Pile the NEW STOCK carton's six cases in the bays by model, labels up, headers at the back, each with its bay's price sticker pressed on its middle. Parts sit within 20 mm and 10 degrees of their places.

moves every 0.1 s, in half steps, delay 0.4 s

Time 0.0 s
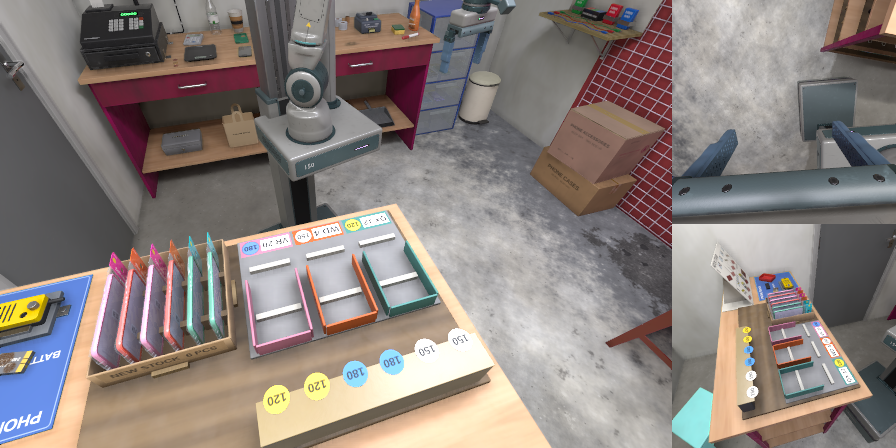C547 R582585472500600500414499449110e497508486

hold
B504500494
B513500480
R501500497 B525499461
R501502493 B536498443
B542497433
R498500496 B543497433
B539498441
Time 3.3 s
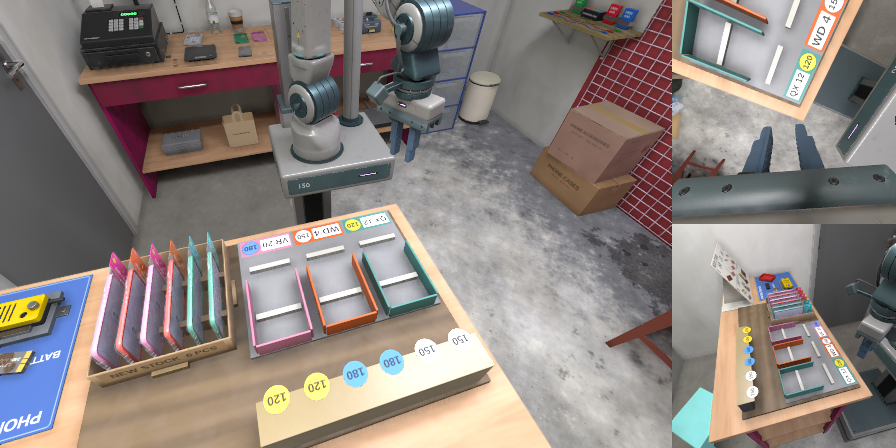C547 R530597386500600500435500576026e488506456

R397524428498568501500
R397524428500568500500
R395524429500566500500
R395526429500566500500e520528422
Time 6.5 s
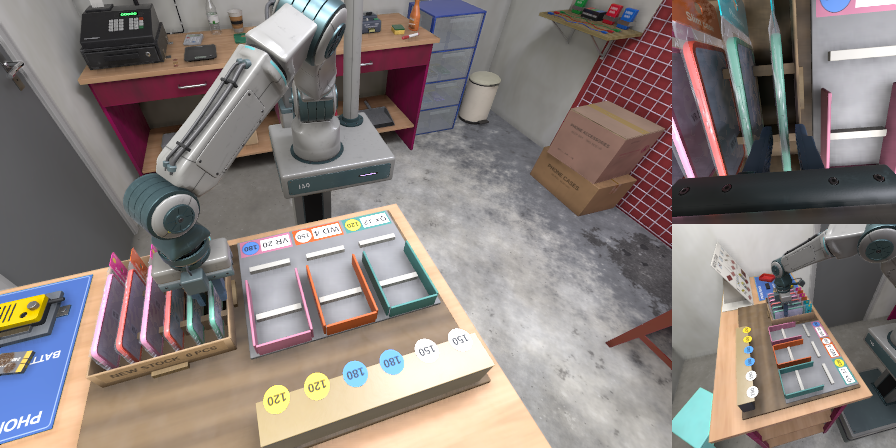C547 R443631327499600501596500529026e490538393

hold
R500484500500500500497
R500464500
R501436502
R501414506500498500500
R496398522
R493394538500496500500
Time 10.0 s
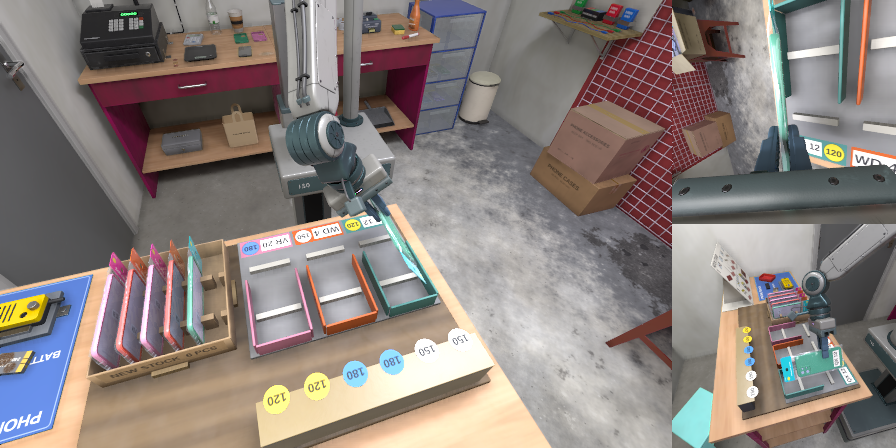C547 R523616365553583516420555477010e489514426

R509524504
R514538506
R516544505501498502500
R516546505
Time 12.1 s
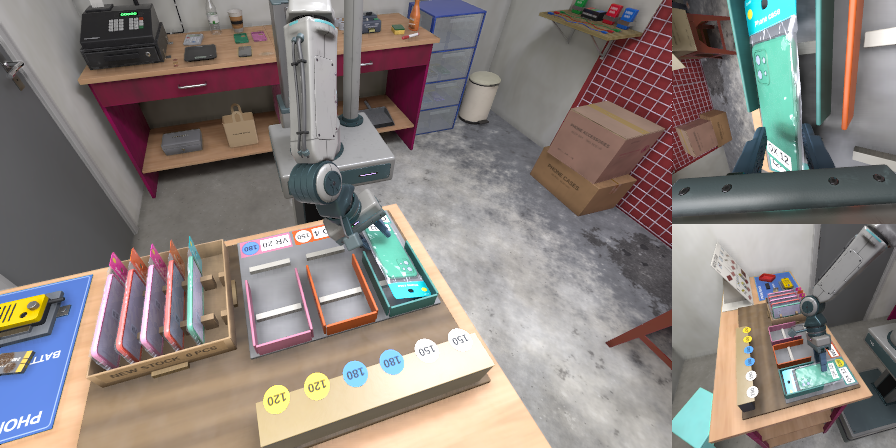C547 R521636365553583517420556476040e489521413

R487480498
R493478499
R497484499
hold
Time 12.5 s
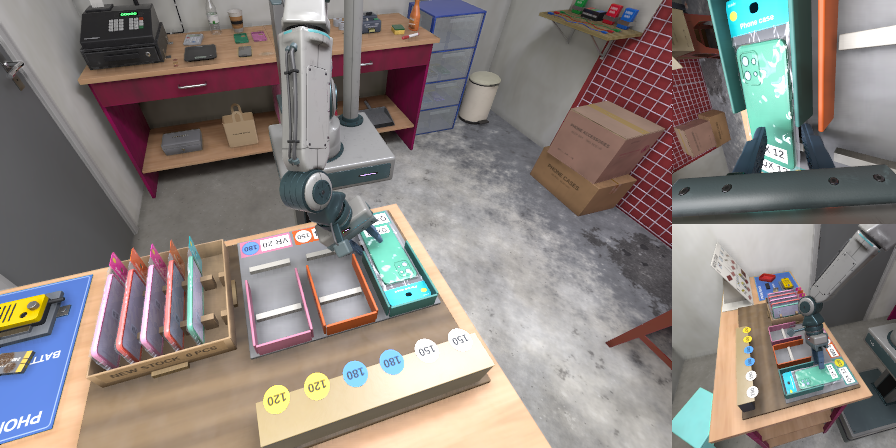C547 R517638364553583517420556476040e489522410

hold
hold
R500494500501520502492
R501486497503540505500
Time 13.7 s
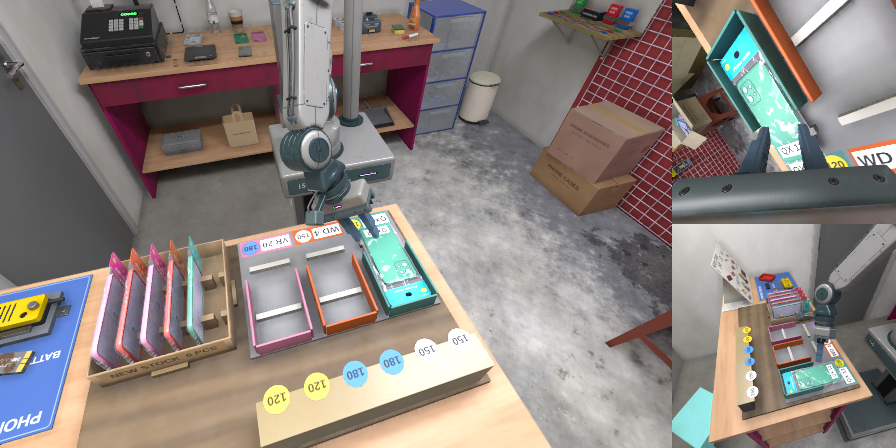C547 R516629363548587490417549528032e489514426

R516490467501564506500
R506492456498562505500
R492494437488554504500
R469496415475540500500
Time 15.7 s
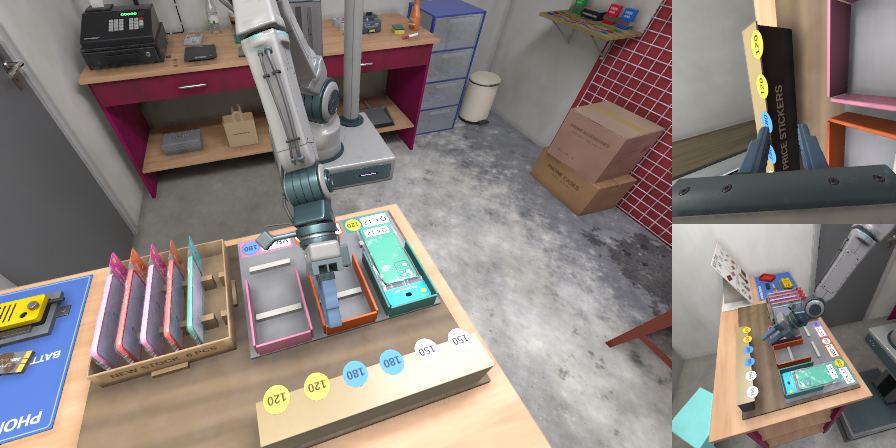C547 R496624308520555419484583553032e466524411

hold
hold
hold
hold
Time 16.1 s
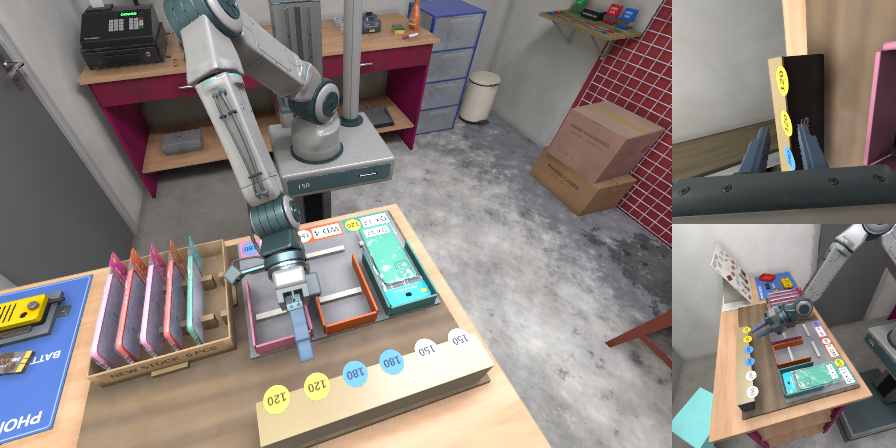C547 R489624296526541412489591539032e446538403

hold
R501502502
hold
hold
hold
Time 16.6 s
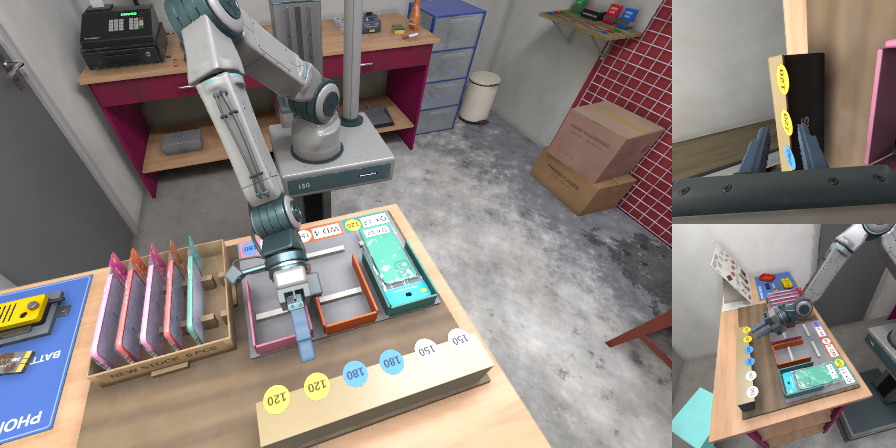C547 R489624296526541413488591539032e446538403

R504506491
R510512484
R512518476500498500500
R509516475
R507514478
R506508486
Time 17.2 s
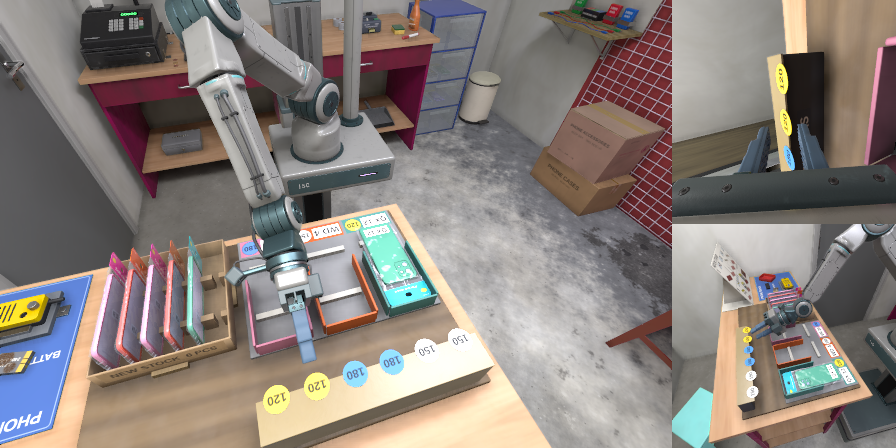C547 R490625296526541413488591539032e447538403

R503504494
hold
R500500500
R500500500500500500468
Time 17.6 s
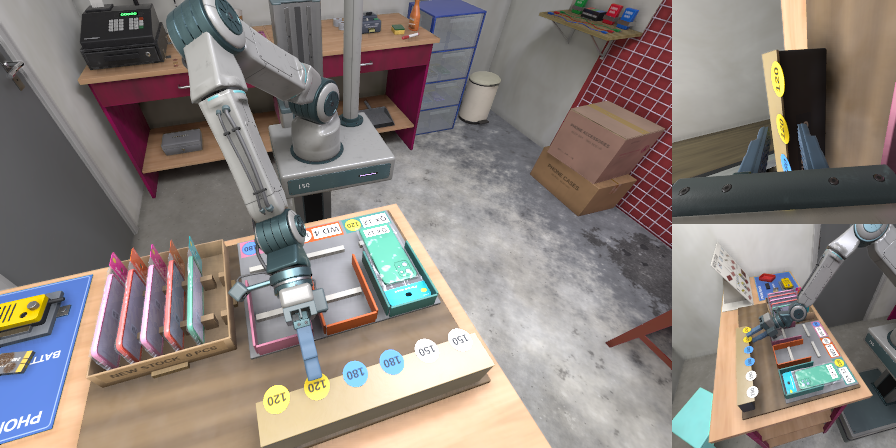C547 R492628291527541413488591539032e447542398

hold
hold
R499500498
R502500499
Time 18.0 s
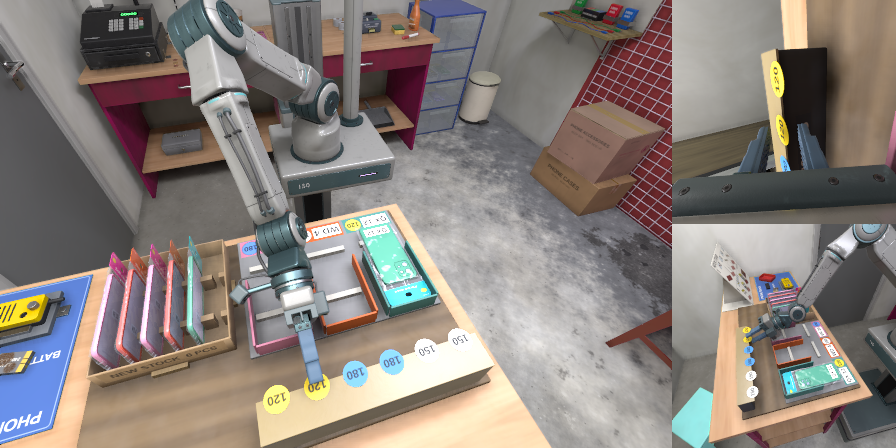C547 R492629290527541413488591539032e448543398

R502496499503504492500
R502492499505508484500
R501486497507510478500
R498488501507510478500
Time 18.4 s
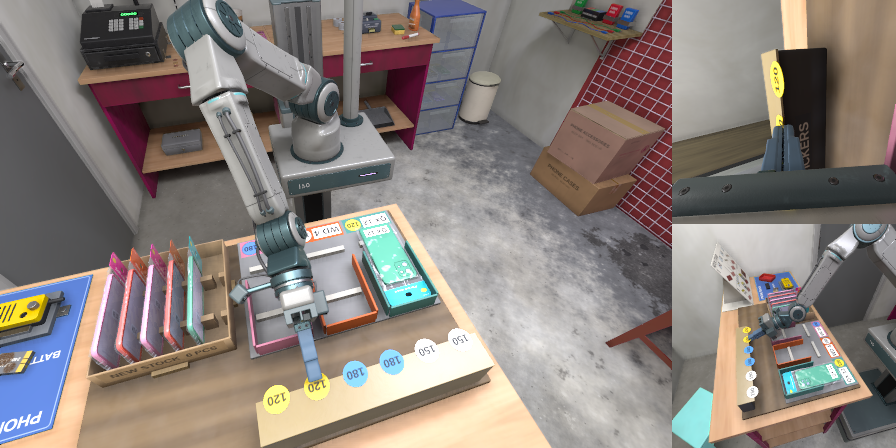C547 R492628291527541413488591539000e447543398

hold
R500498500502504495500
hold
hold
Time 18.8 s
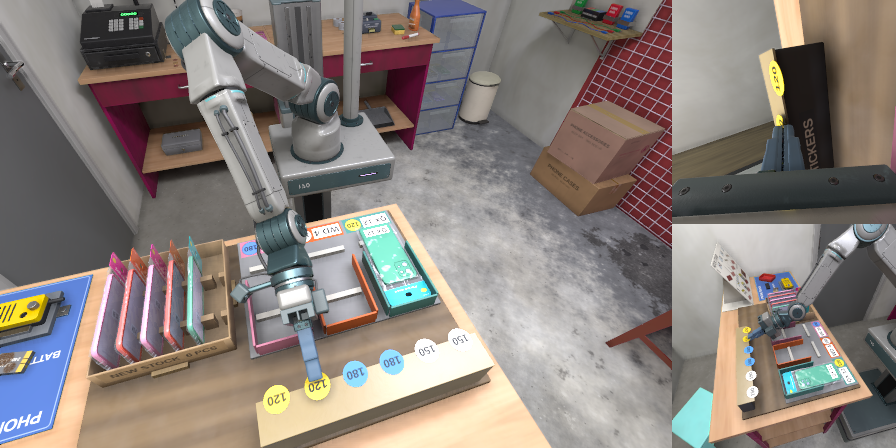C547 R492627290527541413500591543000e446543398

hold
R498500501
hold
R498494501502496508500
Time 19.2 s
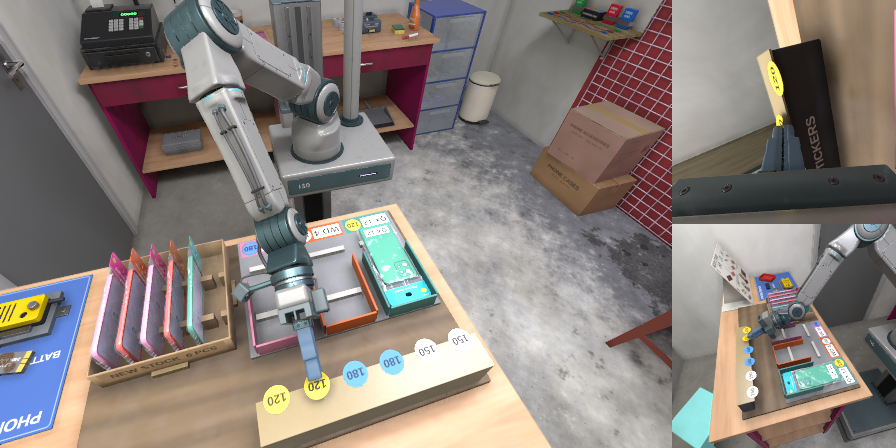C547 R492626290526541413505590544000e446543399

R500488504505492518500
R507482517510488524500
R518482534516488526500
R530488561523492522500
R545494585526496516500
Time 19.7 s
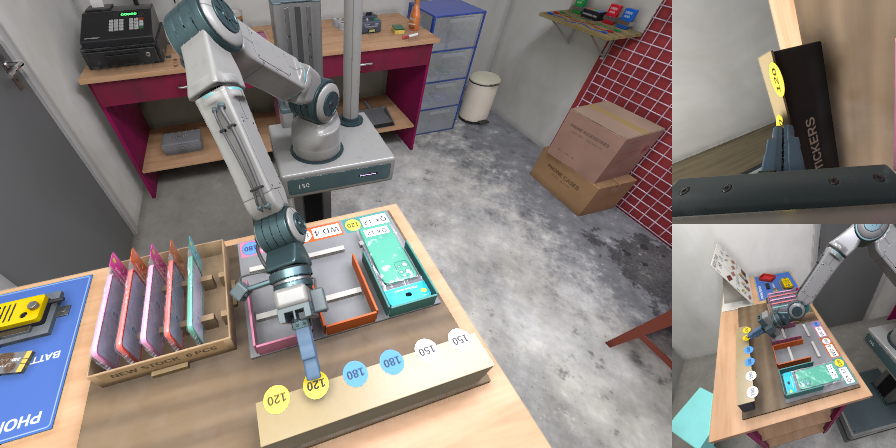C547 R491626290526543413501590544000e446542399

R553500601529500512500
R554502607531500511500
R557504608531500508500
R557504608530500509500
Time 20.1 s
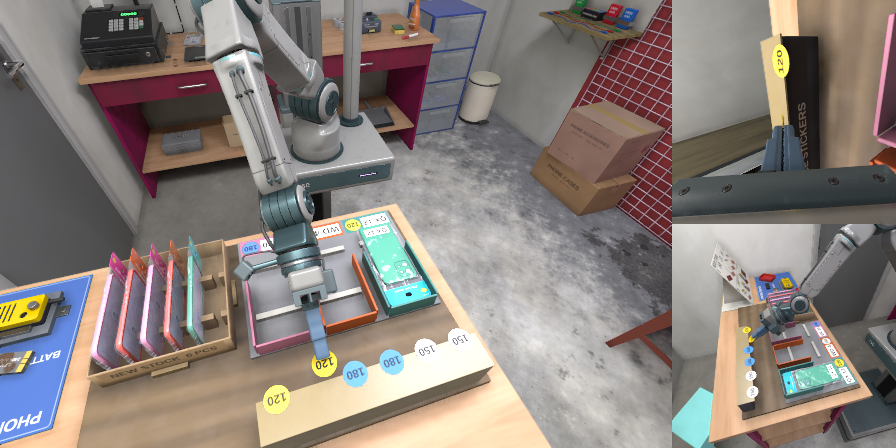C547 R496623299524557421484582554000e456532404

R557506608527500508500
R557504608527500508500
R556508606526500507500
R552510604524500508500e563482560
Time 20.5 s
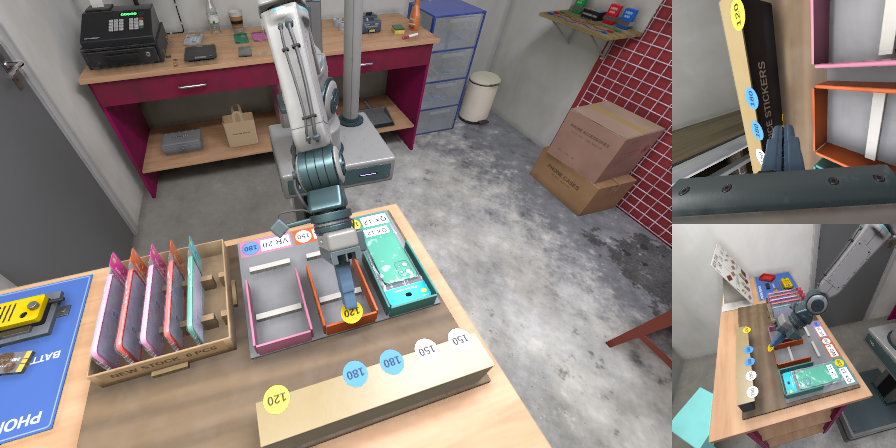C547 R506623321520573435479568570000e474519416

R548520599524500508500e547488547
R538526590524500508500e536494533
R532528574522500507500e528498519
R523526556516500505500e519500510
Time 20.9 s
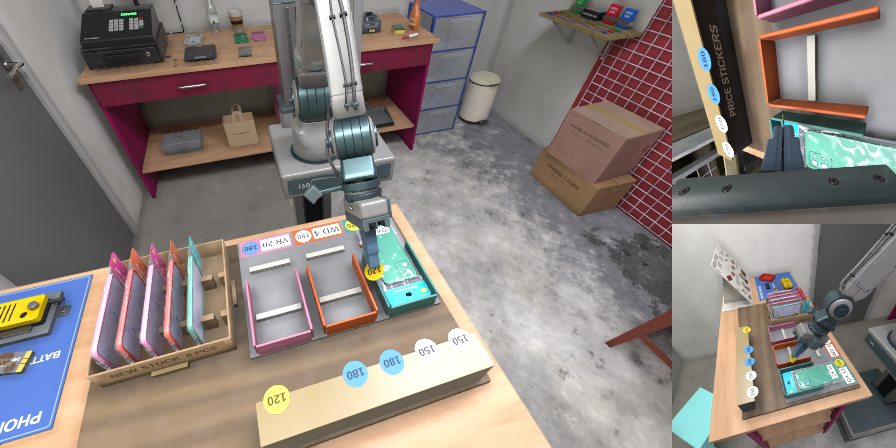C547 R519625345515585450475552582000e494511433

R512516532e511500503
R507506512503500501500e503500501
R503500501
hold
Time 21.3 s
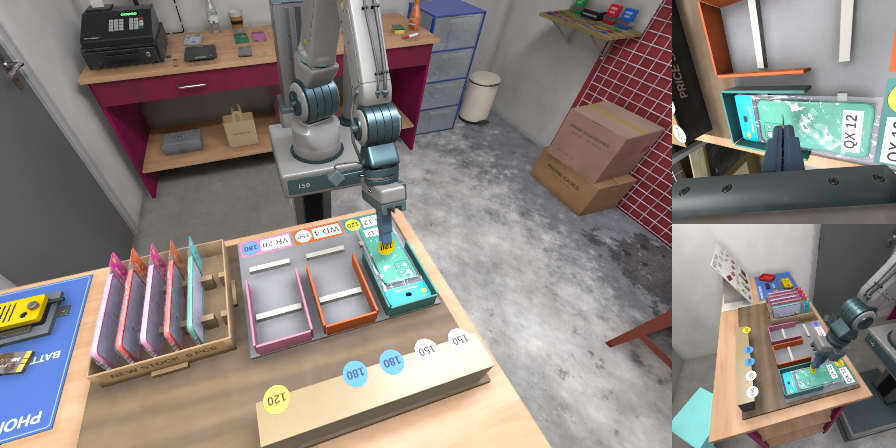C547 R525629359511592462474540588000e499511437

hold
hold
hold
hold
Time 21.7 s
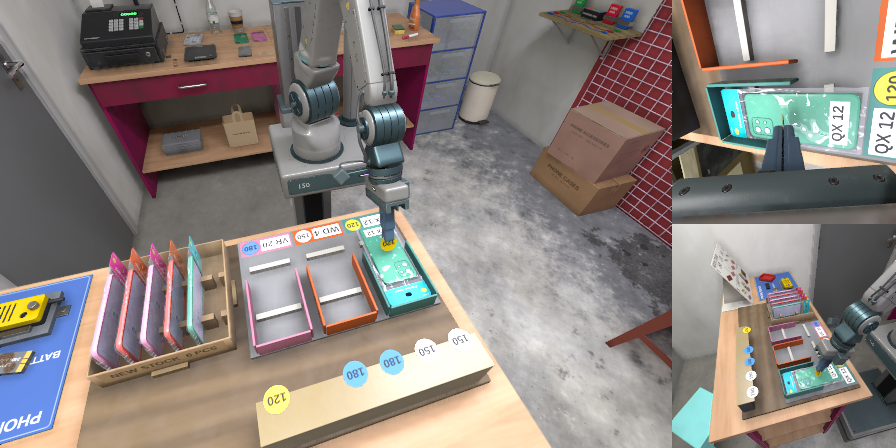C547 R526631362511593464473538589000e500511438

hold
R496508502503500501500
R497516506505500502500
R497526508509500504500
R499528512514500506500
R499526512522500507500
R497520508529500507500
R496516505532500510500
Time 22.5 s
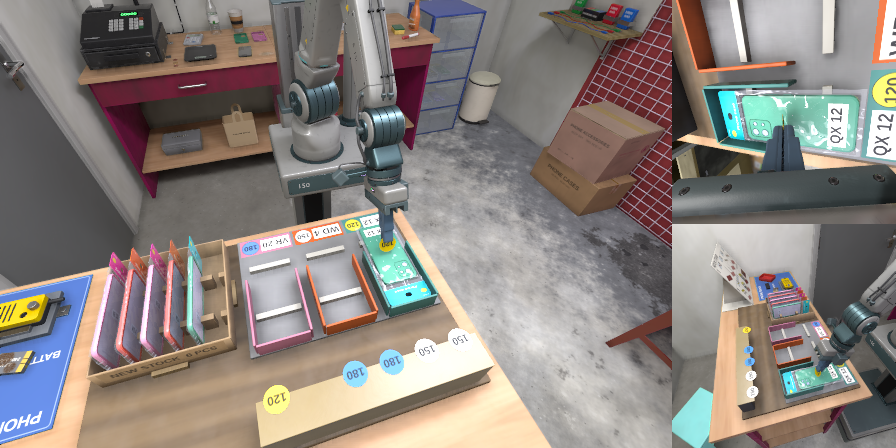C547 R526632362510593465473536589000e501511437

R499512503535500511500
R501510502532500510500
R500508500526500507500
R500510500516500505500
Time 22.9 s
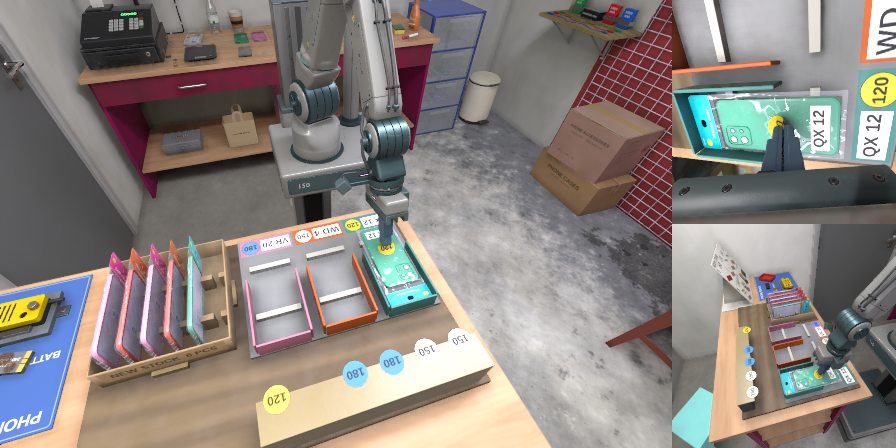C547 R526637364506598479472522593000e503513431

R500512500511500503514
hold
hold
hold
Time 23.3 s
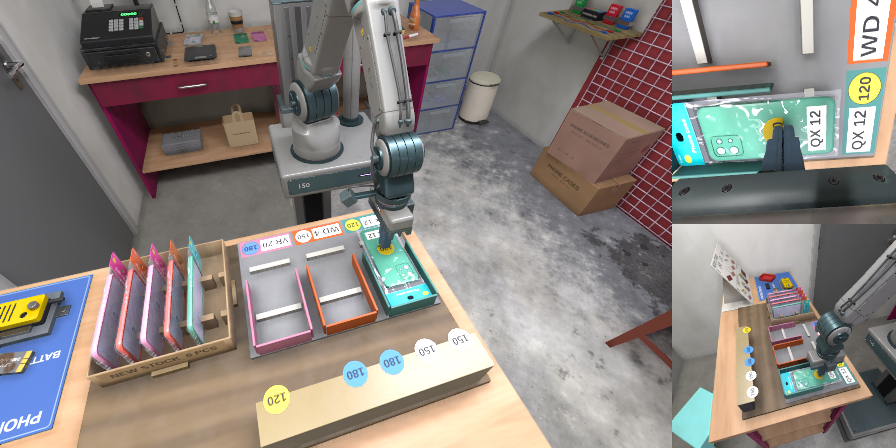C547 R525639364499600501471499596000e507518423

R499508498498500501514
R499508503
R498510501500500500500
R498500505499500498500
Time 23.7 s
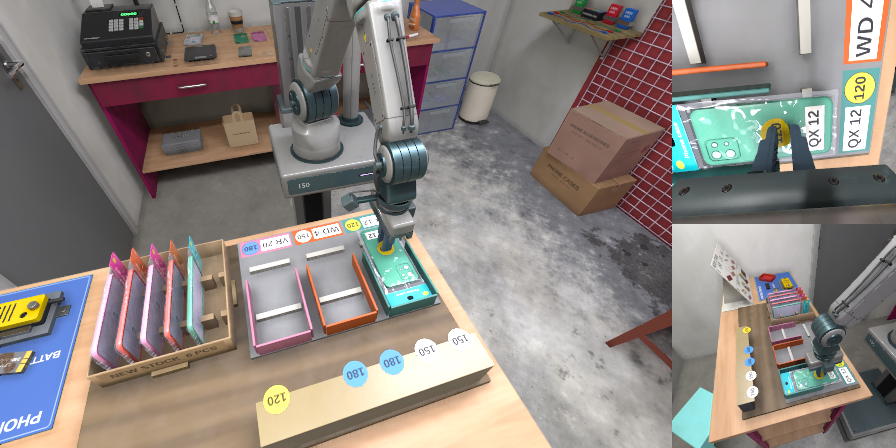C547 R525639365498600506471494596014e508519421

R499494503497500499500
R502490495495500498500
R504490486492500497500
R502494487
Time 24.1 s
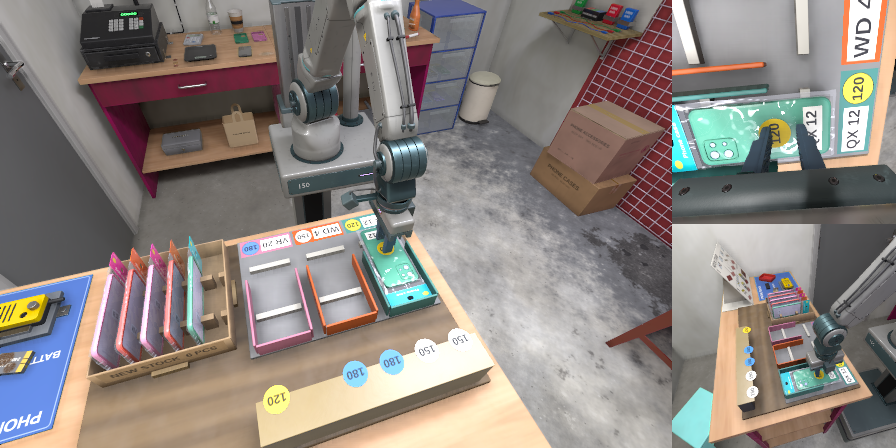C547 R525639365498600505471495596028e507518422

R501498493
hold
R499500498498500501472
hold
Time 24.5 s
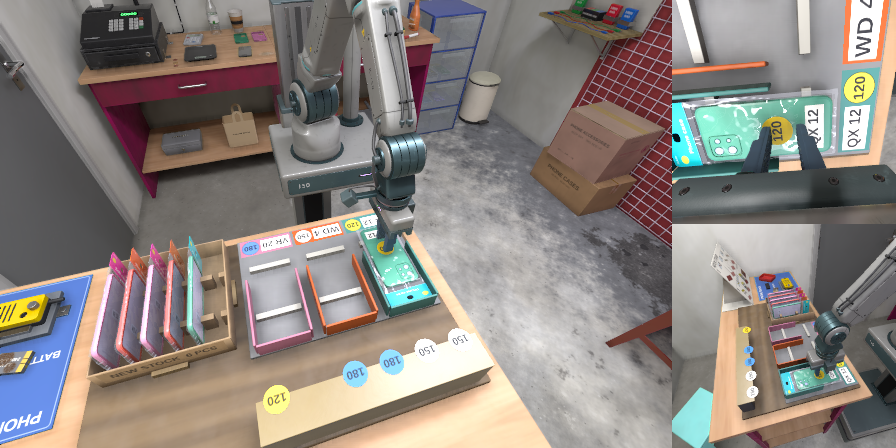C547 R525638365499600502471498596028e507518423

hold
hold
R500502500
R501510502
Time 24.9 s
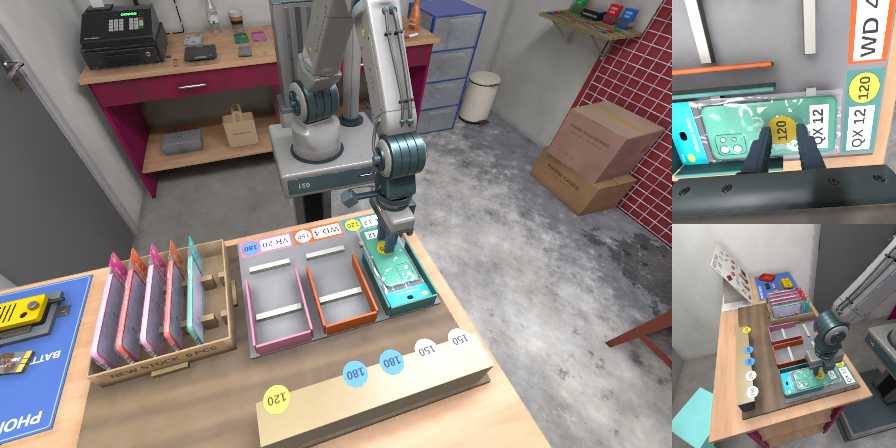C547 R526638364499600500471499596025e507518423

R499520503
R498524501
R499524498
R499526498
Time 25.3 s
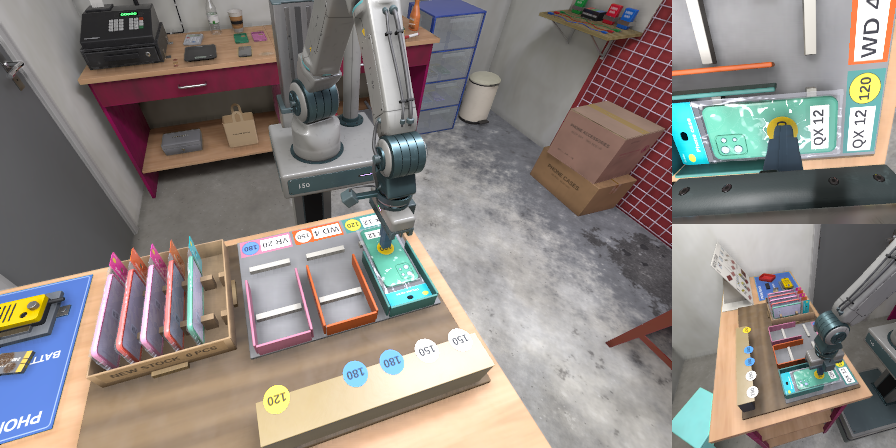C547 R526638364499600500471500596000e507518423

hold
hold
R499502498
R497478499501502502500
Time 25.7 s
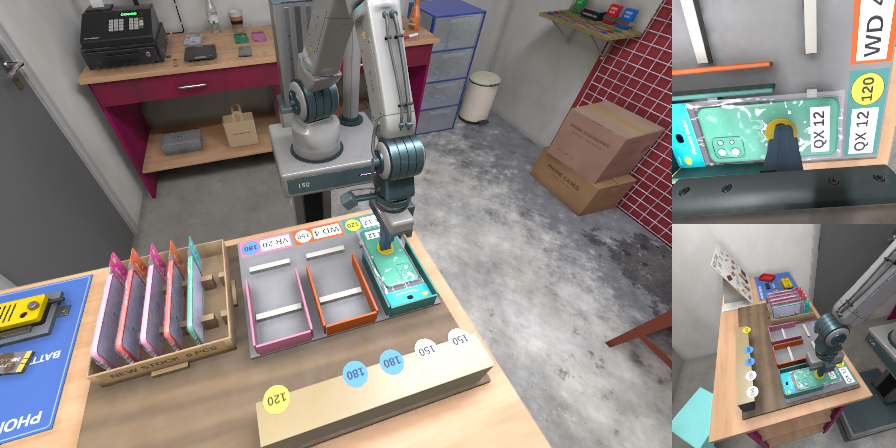C547 R526639364500600499471500596000e507518422

R488452495500510500500
R475430491500520500526
R455418479500534500500
R436414468500544500500
R412426462499552498500
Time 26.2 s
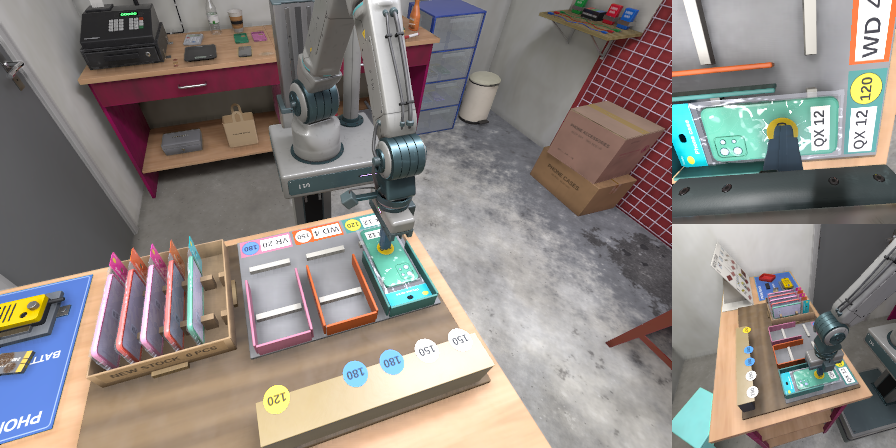C547 R525637363499600500472499596000e507518423

R395448456500556500500
R383470449500556500500
R376484445500556500500
R375488446500556500500
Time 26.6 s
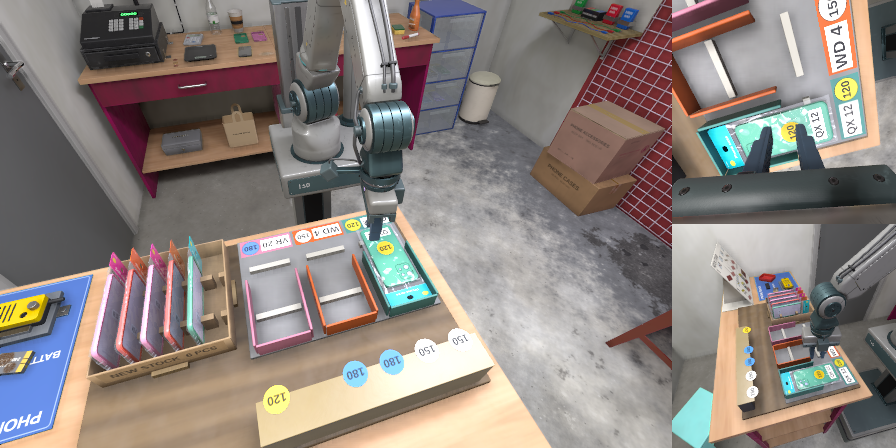C547 R515621359499600500496500600026e502514430

R376490445500556500500
R378496444500556500500
R376504445500556500500
R374510444500556500500
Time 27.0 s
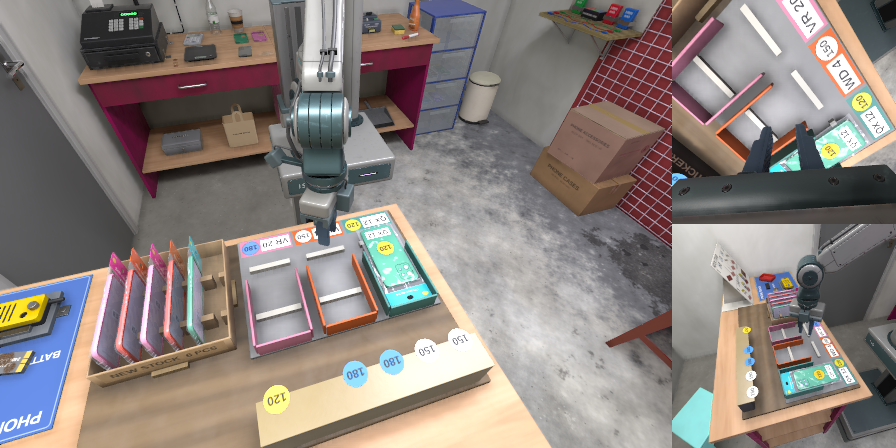C547 R492615349500600500536500593026e496514427

R375516446498556501500
R377518447498556501500
R381518450500554500500
R397514455500548500500
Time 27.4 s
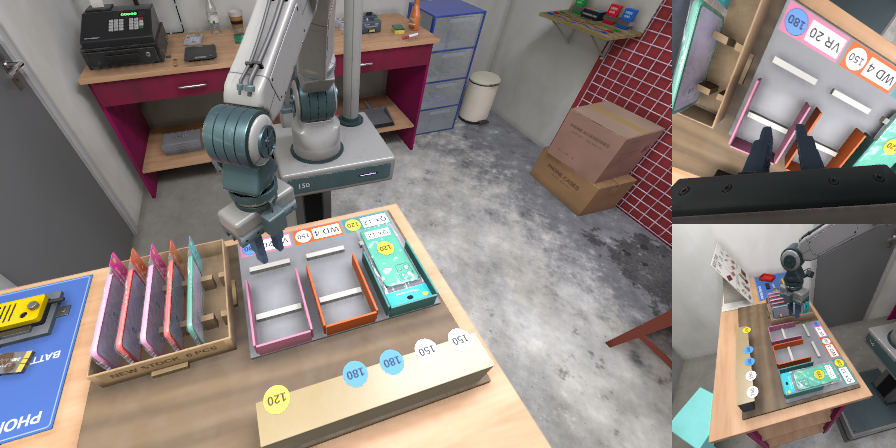C547 R464614337501600500572499569026e491521412

R421512465500536500500
R456506480499520503500
R483502493499508503500
hold
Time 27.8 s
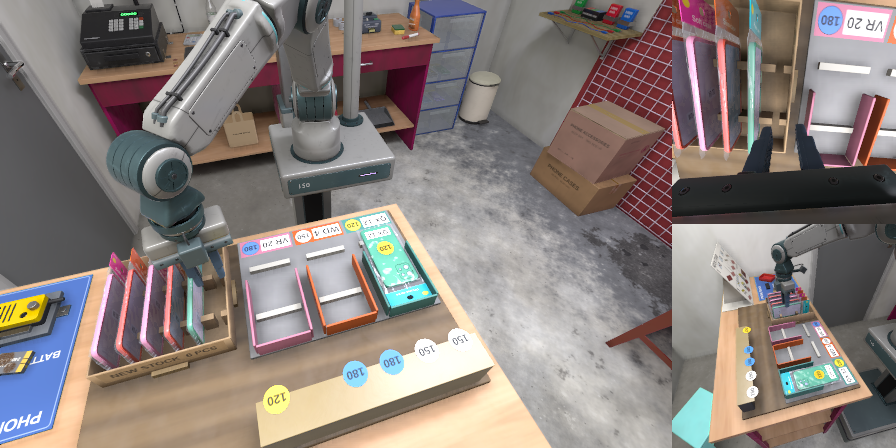C547 R442617328501600501591499541026e485529401

R503498501
hold
R502508499
R500522500
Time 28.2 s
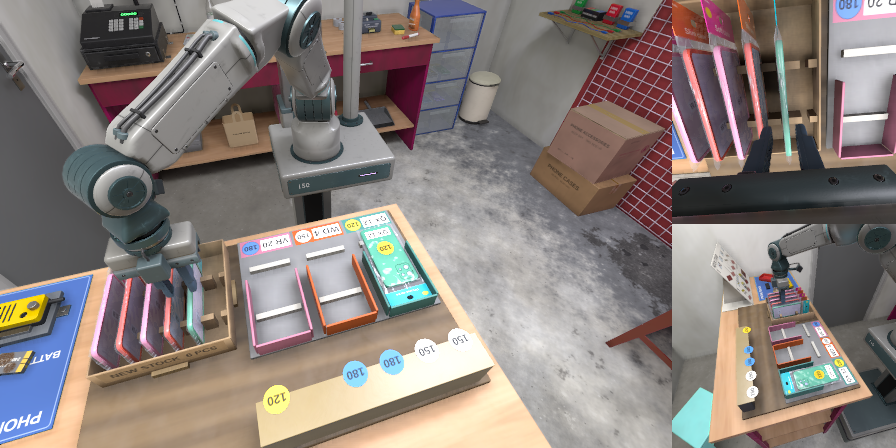C547 R434619324500600500596500528026e480535395

R501538502
R501550502
R503550501
R500544500
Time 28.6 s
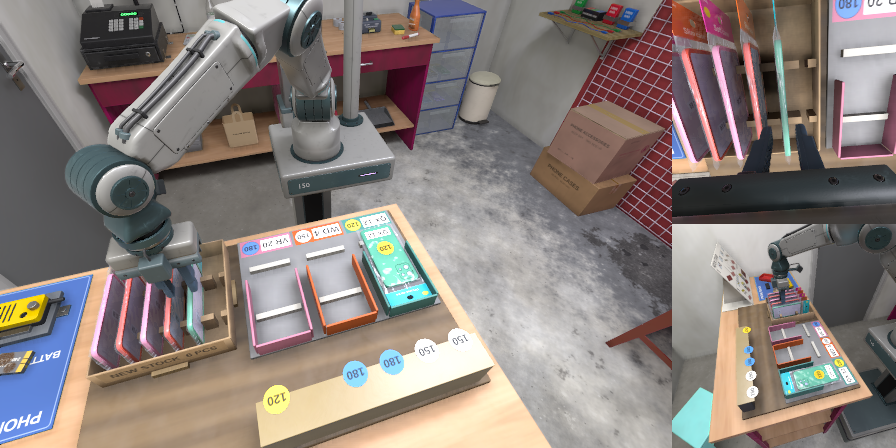C547 R434619324500600500596500529026e480535395

R499528498
R498512501
hold
hold
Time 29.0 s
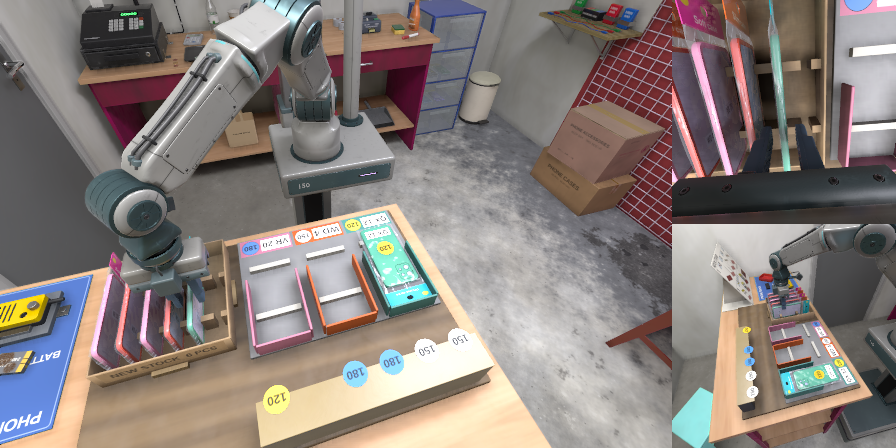C547 R434629324500600500596500529026e480538392

R500500500500500500483
hold
R500500500
hold
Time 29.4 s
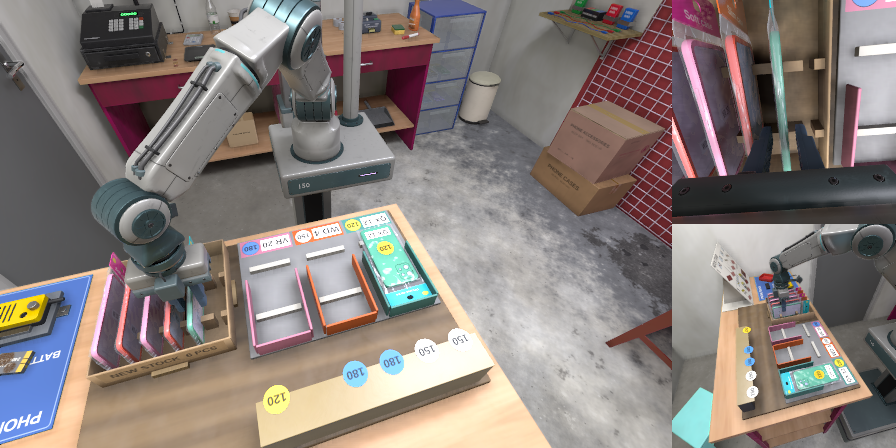C547 R434631324500600500596500529026e480539391

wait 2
R500484500500500500497
R500464500
R501436502
R499416507
R494400523500498500500
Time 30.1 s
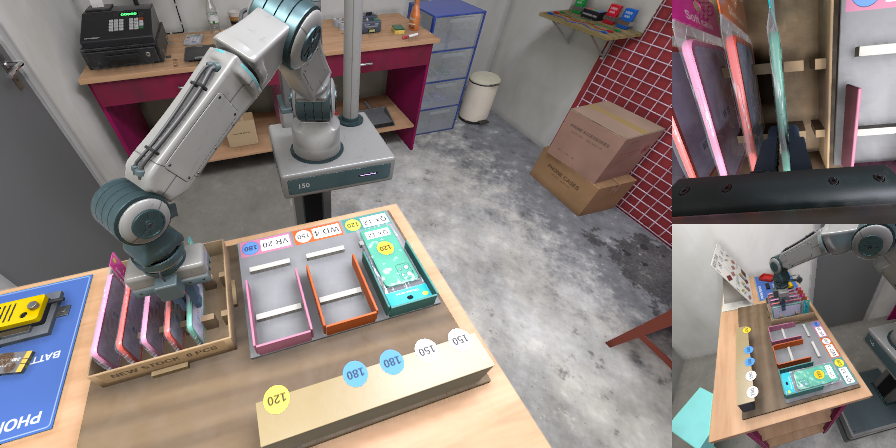C547 R434631324500600500596500529010e480539391

R492396540502494499500
R501404554502482499500
R516418557500464500500
R542440550500436500500
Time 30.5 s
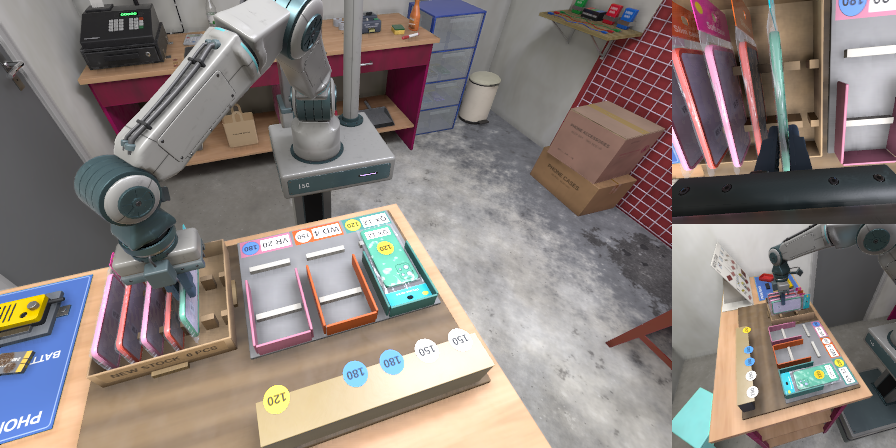C547 R434620325500600500596500529010e481535395

R566460540499414498500
R582482531501402497500
R588494530500400496500
R590498530499398494500
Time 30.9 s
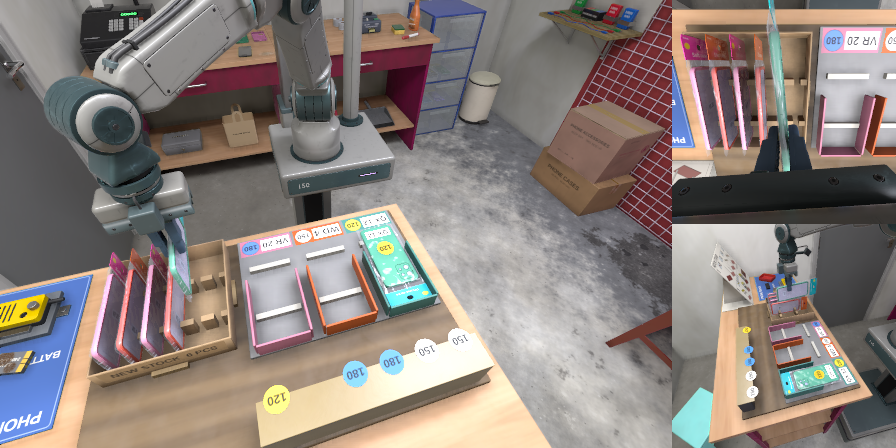C547 R435599336500600500589500545010e482522410

R588500530499398494500
R588502530497398495500
R591504531495398491500
R593506530493400488500
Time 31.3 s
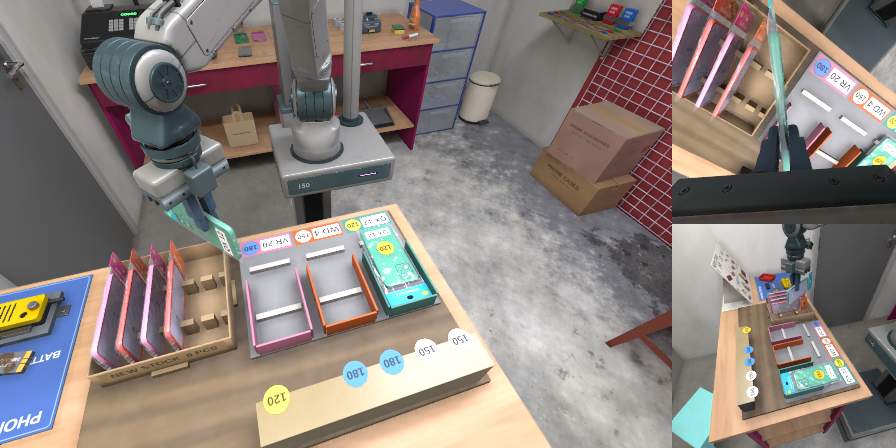C547 R450596341501600500549499587010e484517419

R593512530493402486500
R593516530491404482500
R594516532490406481500
R595518534489406479500
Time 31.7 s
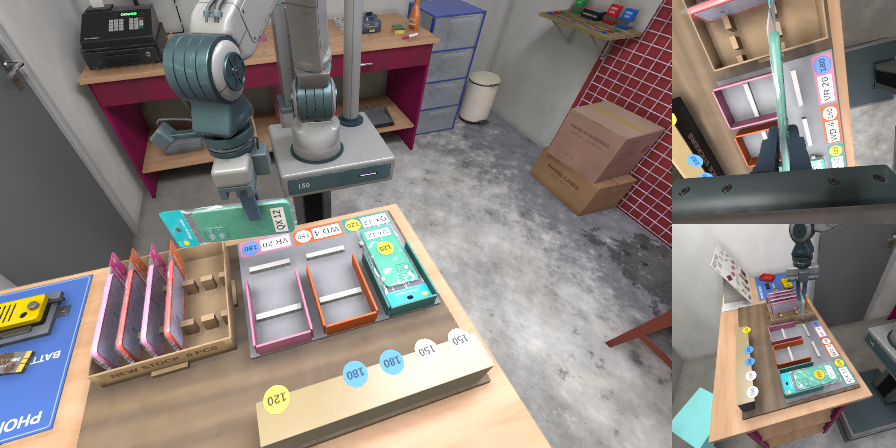C547 R468596347506600500480501598010e485512429

R596522533489408479500
R595530531487416475500
R595540529488426468500
R593552530488438461500
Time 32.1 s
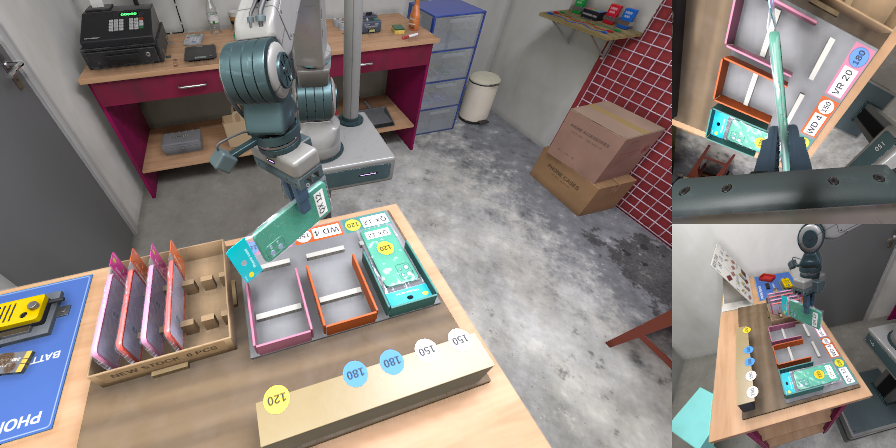C547 R486599354517599502424512564010e486510434

R590558530491448457500
R577554525491458462500
R558542519492468468500
R532524510497482481500
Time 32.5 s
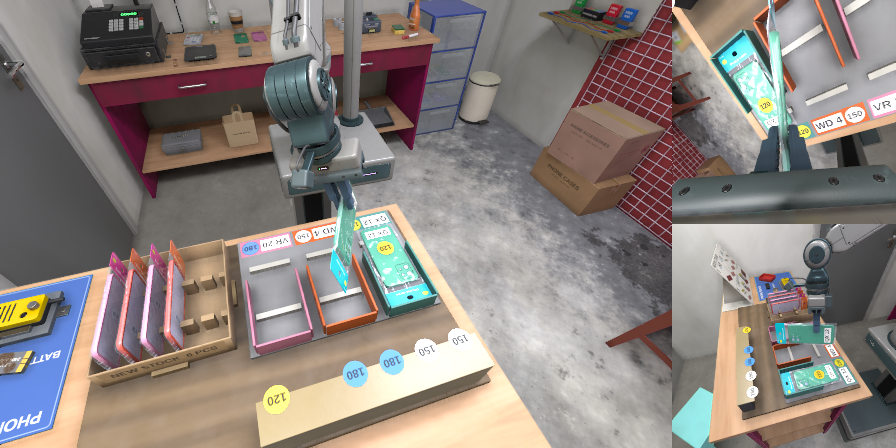C547 R506605360531595507405530509010e486510434

hold
hold
hold
hold
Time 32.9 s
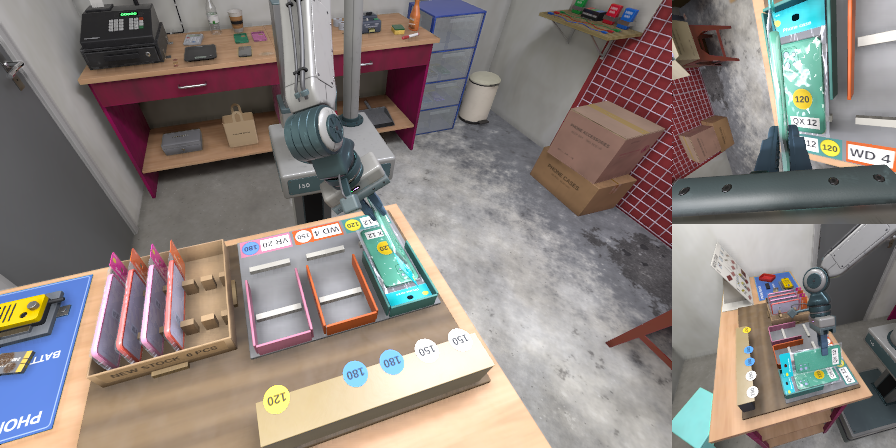C547 R523616366553584515420555477010e486514425

R505514502
R512528505
R519542506
R519544506501500502500
